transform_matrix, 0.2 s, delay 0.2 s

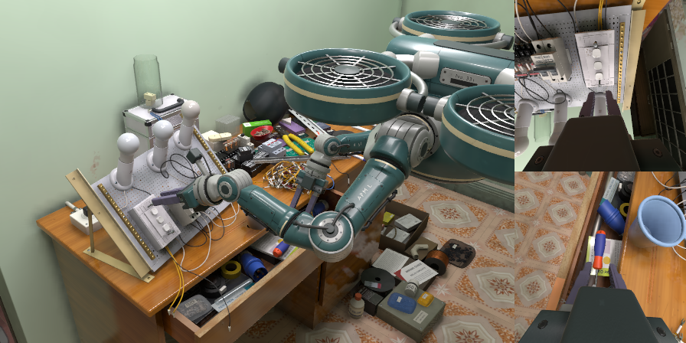R 311 138 106, 4 52 -85, 98 15 14, 32. L 457 476 287, 88 18 -44, -20 98 0, 20. Camera -317 1025 909, 56 -65 -51, -75 -66 0
right matrix: -0.202 0.979 0.038 0.311 0.840 0.153 0.521 0.138 0.504 0.138 -0.853 0.106; gripper: 0.032
left matrix: -0.432 -0.195 0.880 0.457 -0.087 0.981 0.175 0.476 -0.898 -0.001 -0.441 0.287; gripper: 0.020

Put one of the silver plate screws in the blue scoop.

right matrix: -0.203 0.979 0.035 0.314 0.839 0.155 0.521 0.095 0.505 0.135 -0.853 0.184
left matrix: -0.432 -0.196 0.880 0.457 -0.087 0.981 0.176 0.476 -0.898 0.000 -0.441 0.287
